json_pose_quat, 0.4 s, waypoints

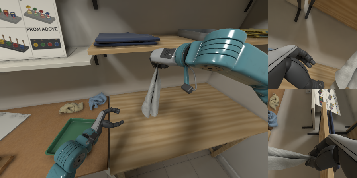R 494 -200 470, 71 -29 -65, 57 77 29, 0, tips 16 42 125, 22 50 126, 7 48 125. L 427 -1 243, 24 -89 -38, -97 -22 -10, 50, tips 15 -14 124, 21 -79 125, 4 -79 125. Base. Head -12 38. Camera 146 -18 634, 77 -16 -62, -21 -98 0
{"right": {"position": [0.494, -0.200, 0.470], "rotation": [0.420, 0.341, 0.841, 0.000], "gripper": 0.000, "thumb": [0.016, 0.042, 0.125], "index": [0.022, 0.050, 0.126], "middle": [0.007, 0.048, 0.125]}, "left": {"position": [0.427, -0.001, 0.243], "rotation": [0.315, 0.633, -0.539, 0.458], "gripper": 0.050, "thumb": [0.015, -0.014, 0.124], "index": [0.021, -0.079, 0.125], "middle": [0.004, -0.079, 0.125]}, "base": [0.000, 0.000, 0.000], "head": [-0.209, 0.664]}

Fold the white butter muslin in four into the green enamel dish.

{"right": {"position": [0.500, -0.207, 0.463], "rotation": [0.477, 0.264, 0.838, -0.037], "gripper": 0.001, "thumb": [0.019, 0.072, 0.110], "index": [0.018, 0.029, 0.115], "middle": [0.005, 0.038, 0.120]}, "left": {"position": [0.426, -0.018, 0.236], "rotation": [0.319, 0.650, -0.493, 0.482]}, "head": [-0.212, 0.664]}
